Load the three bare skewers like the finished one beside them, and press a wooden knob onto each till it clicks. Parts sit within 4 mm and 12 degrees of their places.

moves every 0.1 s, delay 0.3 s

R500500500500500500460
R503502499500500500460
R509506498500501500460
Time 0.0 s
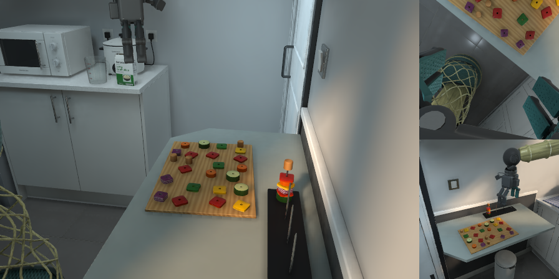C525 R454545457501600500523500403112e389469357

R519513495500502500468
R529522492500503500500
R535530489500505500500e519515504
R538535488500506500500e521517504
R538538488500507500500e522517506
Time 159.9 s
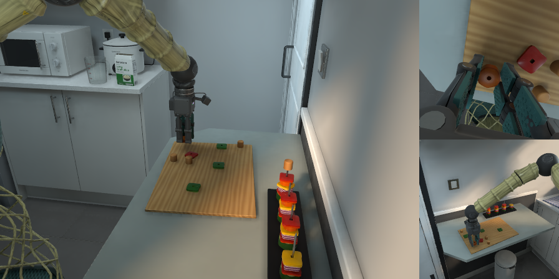C525 R481618502500600500486500401027e433498413

R522484454e492499465
R522487454e492501466
R521489454e492503468
R522491452e492504469
R522492452e492505471
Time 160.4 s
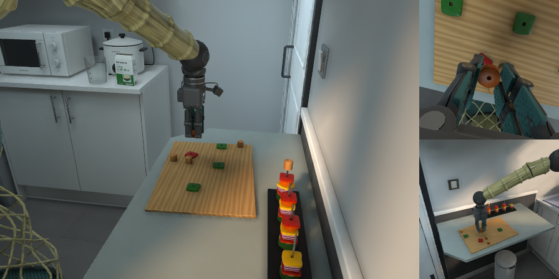C525 R491605481500600500485500401027e428494396

R523492451e492505472
R522493452e493507474
R522494452e493508475
R522496453e494508478
R522496453e495508481
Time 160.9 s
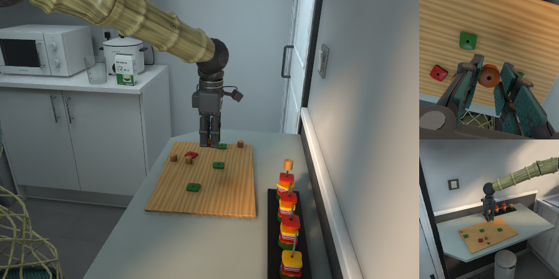C525 R503601454500600500485500401027e424496379

R522495452e495509481
R521496453e495510482
R522496453e496510485
R522497452e498511487
R522497453e499511489
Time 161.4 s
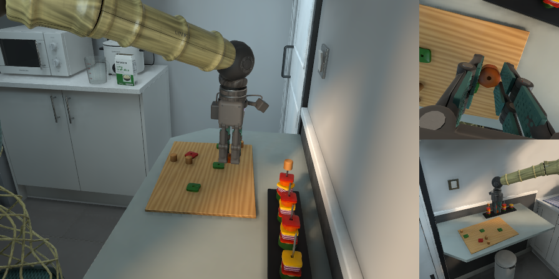C525 R516598427500600500485500401027e421501366

R522497452e500512491
R522497452e501512493
R522498453e502513495
R522498453500500499500
R523497452
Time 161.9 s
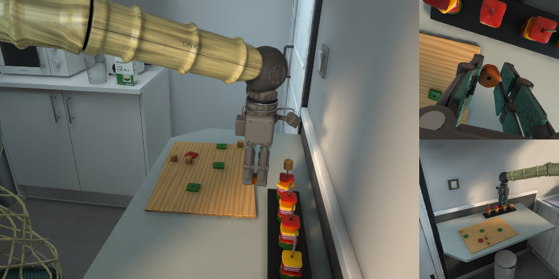C525 R528597401499600500485500401027e420508359

R522497453
R521498456e510518505
R519499461e510519507
R513499471e509514507
R508499483
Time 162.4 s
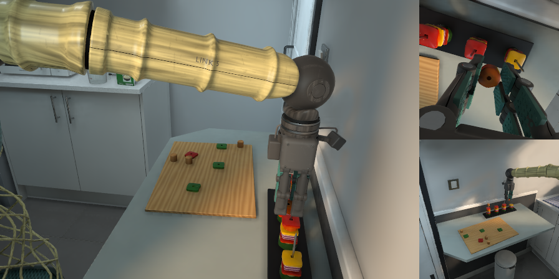C525 R540596376500600501485501401027e423516359

R504498494
hold
hold
R499499501
hold
